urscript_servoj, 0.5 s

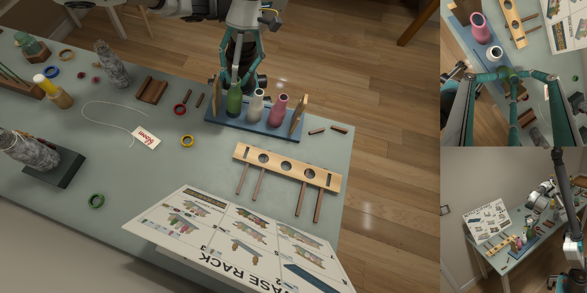R joints 154 37 -90 120 -69 100 -20, 467 -94 164, 35 -13 -93, 18 -96 20, 23, tips 0 -19 198, 13 7 198, -17 10 198. Torso joints 106. Base. Camera 877 -156 656, -41 1 -91, 7 100 -2
servoj([2.6826, 0.6535, -1.5636, 2.1004, -1.2060, 1.7512, -0.3540])
rq_move(221)
set_thumb([0.000, -0.019, 0.198])
set_index([0.013, 0.007, 0.198])
set_middle([-0.017, 0.010, 0.198])
set_torso([0.106])
set_base([0.000, 0.000, 0.0000])

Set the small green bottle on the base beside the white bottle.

servoj([2.6506, 0.6511, -1.5811, 2.1481, -1.2478, 1.7251, -0.3160])
rq_move(243)
set_thumb([-0.001, -0.001, 0.192])
set_index([-0.005, -0.004, 0.190])
set_middle([0.008, -0.008, 0.185])
set_base([0.000, 0.000, 0.0002])
